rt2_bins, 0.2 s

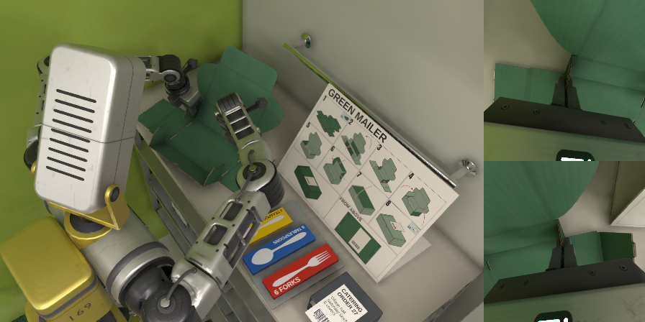R 536 119 54, 31 4 -95, 12 -99 0, 2. L 504 342 49, 28 3 -96, 12 -99 0, 2. Base. Camera -44 -507 1036, 42 47 -78, 74 -67 0

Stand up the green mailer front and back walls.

0 128 128 127 128 127 128 185 128 128 128 128 128 128 255 128 128 128
